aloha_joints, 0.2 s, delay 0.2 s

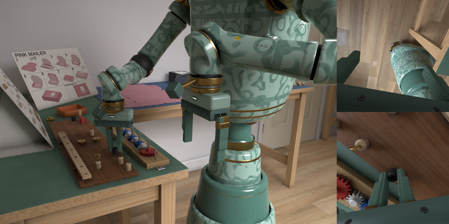R joints 39 14 -59 85 74 -114 36, 423 -71 32, 0 0 -100, 82 -57 0, 17. L joints 32 60 -44 126 101 -117 92, 344 286 154, 0 0 -100, 0 -100 0, 110. Torso joints 393. Base. Camera 694 790 403, -45 -85 -28, -88 47 1
[0.558, 1.040, -0.767, 2.199, 1.755, -2.051, 1.609, 1.00, 0.689, 0.246, -1.024, 1.480, 1.293, -1.989, 0.622, 0.15, 0.393, 0.000, 0.000, 0.000]

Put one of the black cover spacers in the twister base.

[0.557, 1.041, -0.766, 2.199, 1.754, -2.049, 1.608, 1.00, 0.738, 0.228, -1.056, 1.656, 1.485, -2.231, 0.912, 0.00, 0.393, 0.000, 0.000, 0.000]
